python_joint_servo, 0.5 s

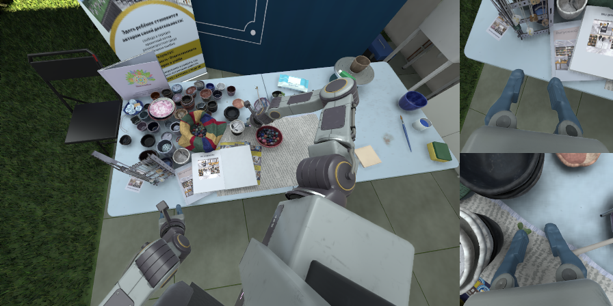R joints 114 88 23 99 18 17 97, 334 -494 21, 48 -15 -86, -11 -99 11, 24. L joints 99 24 70 129 62 44 134, 371 49 161, 61 -27 -74, -69 -64 -34, 34. Torso joints 461. Base. Camera 188 -49 738, 18 -31 -93, -87 -50 0
right.servo_j([1.983, 1.543, 0.400, 1.721, 0.318, 0.294, 1.691])
right.gripper.move(0.024)
left.servo_j([1.736, 0.417, 1.228, 2.244, 1.077, 0.766, 2.338])
left.gripper.move(0.034)
torso.move(0.461)
base.move(0.000, 0.000, 0.000)

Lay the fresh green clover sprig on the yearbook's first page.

right.servo_j([1.977, 1.511, 0.394, 1.688, 0.293, 0.215, 1.616])
